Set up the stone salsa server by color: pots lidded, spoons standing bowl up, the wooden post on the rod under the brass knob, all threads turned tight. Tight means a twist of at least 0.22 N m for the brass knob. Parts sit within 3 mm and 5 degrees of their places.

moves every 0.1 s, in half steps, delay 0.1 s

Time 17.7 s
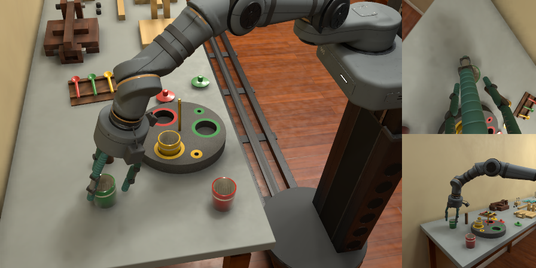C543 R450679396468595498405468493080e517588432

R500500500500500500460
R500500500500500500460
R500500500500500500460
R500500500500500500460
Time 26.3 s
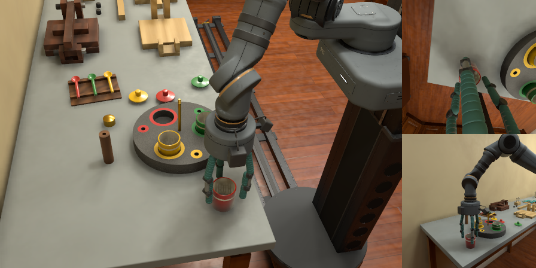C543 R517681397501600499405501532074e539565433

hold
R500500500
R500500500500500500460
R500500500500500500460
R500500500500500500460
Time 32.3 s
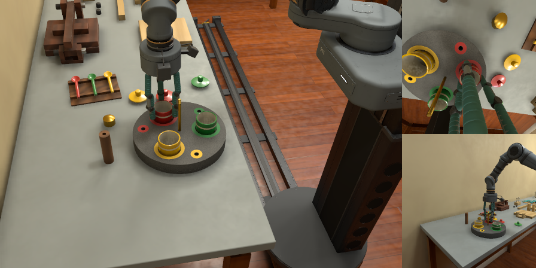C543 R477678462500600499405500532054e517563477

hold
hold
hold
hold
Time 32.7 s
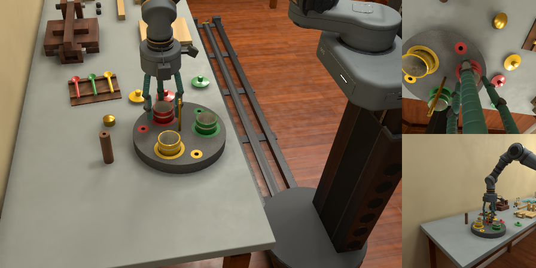C543 R477678462500600499405500532070e517563477

R501486502
R500464504
R493442519
R482430539
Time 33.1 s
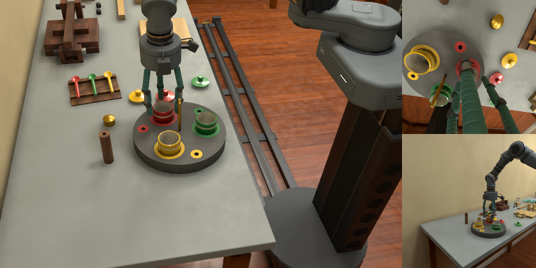C543 R477673463500600499405500532070e519561478

R468450560
R451492577
R441528579501500497500
R440546575
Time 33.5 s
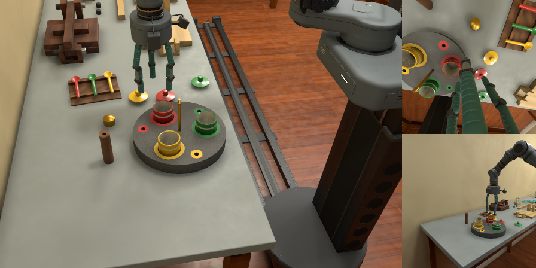C543 R469666477500600499405501532070e519559486

R445552568
R453550561
R464542542
R478534525
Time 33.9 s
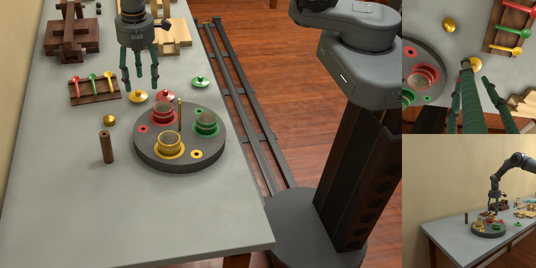C543 R458677491502600499405502532070e509572494

R489522509
R495508502
R500502500
hold
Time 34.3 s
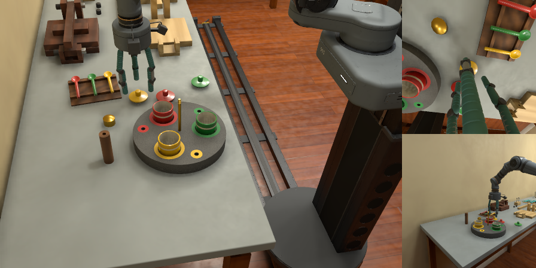C543 R456680493501600499405501531070e506577495

hold
R497512499500502500461
R497526499501502502500
R500532500
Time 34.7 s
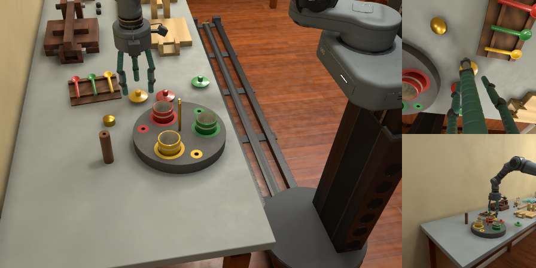C543 R456682493501600500405501532068e506577495

R500526500
R500514500
hold
hold
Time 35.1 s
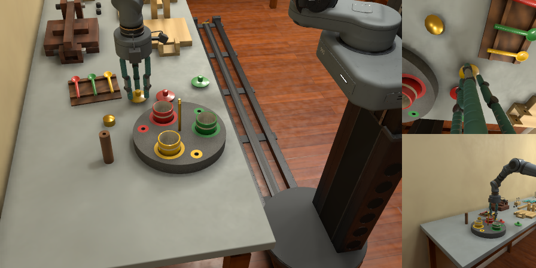C543 R456687493500600500405500532035e505580495

hold
R500500500500500500469
hold
hold
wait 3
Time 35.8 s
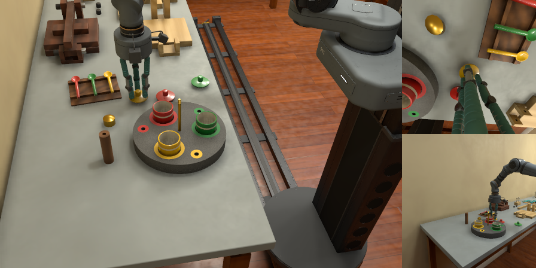C543 R456687493500600500405500532027e505580495

hold
hold
hold
hold
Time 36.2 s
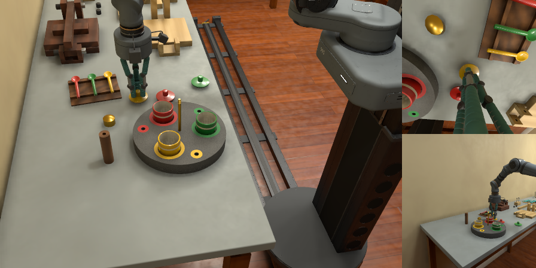C543 R456687493500600500405500532016e505580495

R500496500
R502478495
R508456488
R516434471
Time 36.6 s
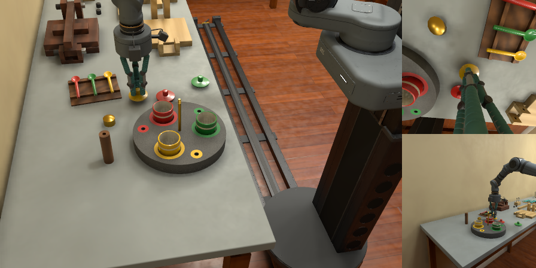C543 R456684492500600500405500532015e505579495

R522424455
R529430437
R534446425e532460464
R537456417
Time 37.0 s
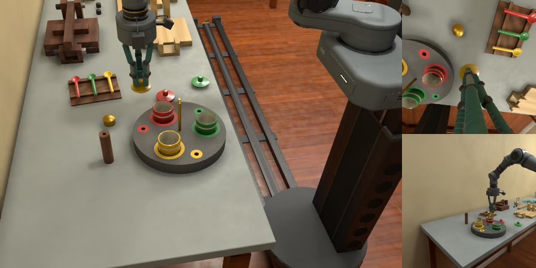C543 R461669481499600500405499532015e511567490

R538464415
R539470412
R541474409
R541478409
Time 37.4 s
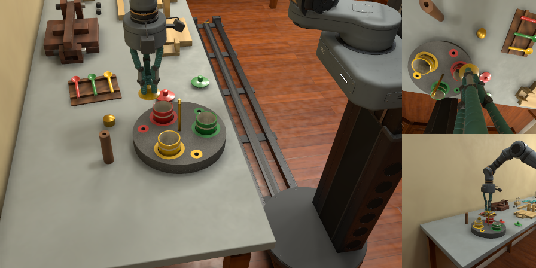C543 R469661462500600500405500532015e518560480

R541484409
R540494408
R539508412
R534524424
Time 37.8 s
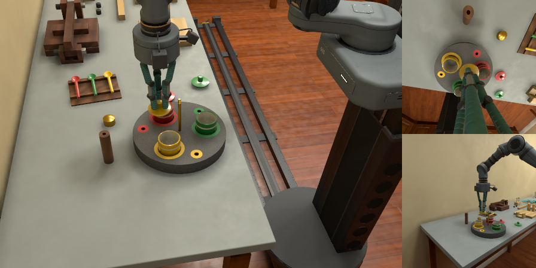C543 R478659442500600500405500532015e524557469

R525534443498500501500
R515534465
R508526483
R504514494
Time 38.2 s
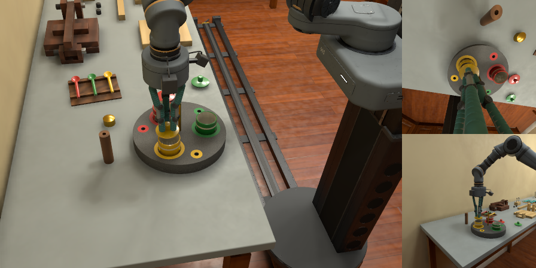C543 R483666432500600500405500532015e525559460

hold
hold
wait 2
R501502502
R502506504
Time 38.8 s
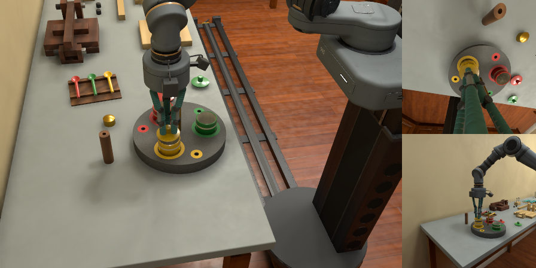C543 R483667431500600500405500532015e524560459

R502508504
R501508502499500498500
R501508502
R500510500
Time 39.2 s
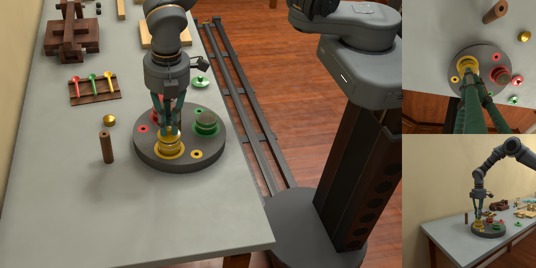C543 R484668432501600499405501532015e524561459

R500510500
R500508500
R500506500
hold
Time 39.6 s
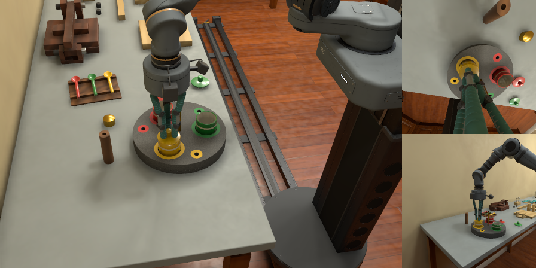C543 R484670432501600499405501532015e523562459

hold
R500500500500500500515
hold
hold
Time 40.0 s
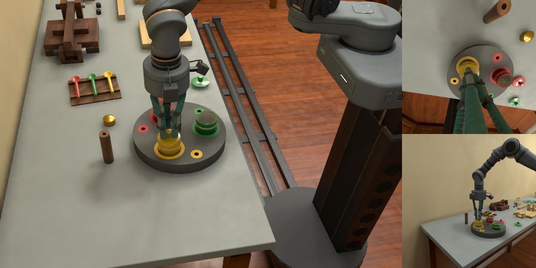C543 R484671432501600499405501533020e523562459

hold
R500496500
R501478506500498500500
R502454514500496500500
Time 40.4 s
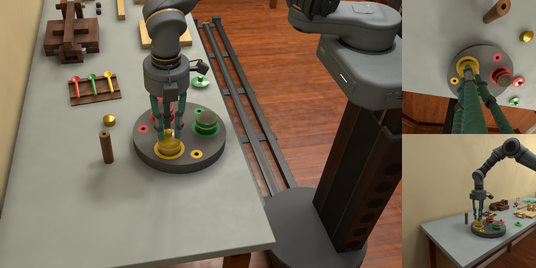C543 R484670432501600499405501532031e523562459

R504432529500490500500
R505420546500482500500
R508422562502478499500
R512436576502474499500
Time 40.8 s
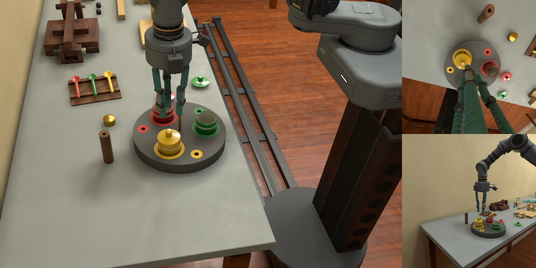C543 R484655440500600499403500523031e528554466

R519468586501472497500
R523496595501472497500
R526518598502474499500
R527532593502476499500
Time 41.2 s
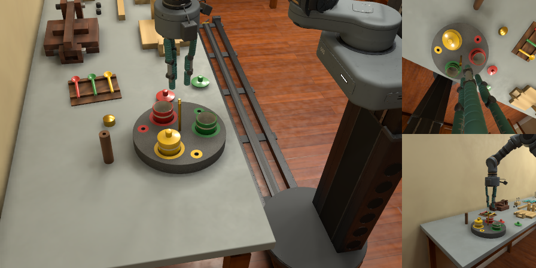C543 R489649459500600499400500502031e535547479

R528540591501478497500
R527542589499478498500
R527544589500478500500
R528544591500478500500
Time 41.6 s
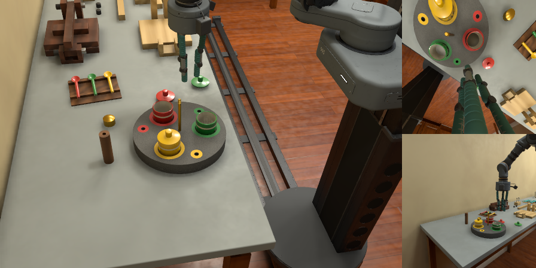C543 R494658479501600499401500485031e537546491

R527542589502478499500
R525544590502478499500
R524544588500478500500
R523544586500480500500
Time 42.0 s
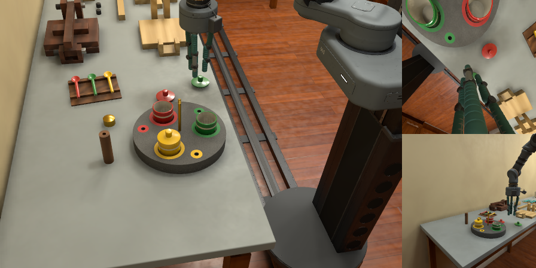C543 R500668498501600500405501468031e536547502

R517546576500482500500
R507544560502484499500
R500538535502490499500
R498530514
